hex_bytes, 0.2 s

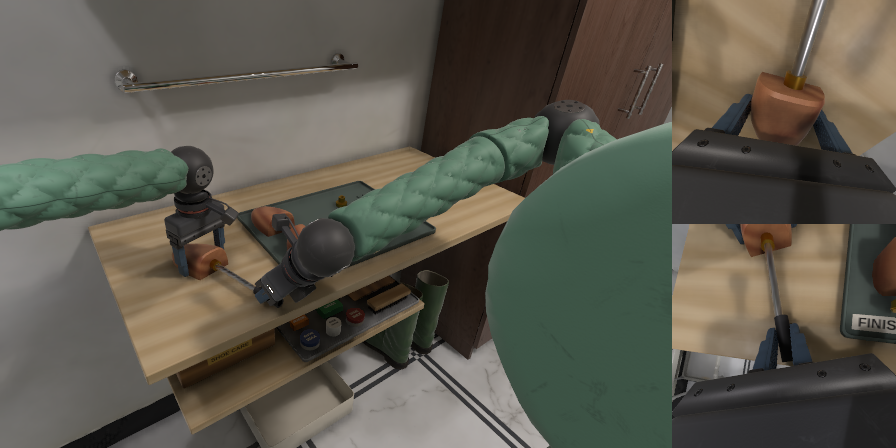R -107 516 587, -51 77 38, 60 1 80, 18. L -262 532 704, -1 100 1, -60 0 -80, 83. Base. Camera 546, 2 52 85, 100 -4 0

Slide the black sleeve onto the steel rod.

800800800800800800E3E800800800800800800558800800800
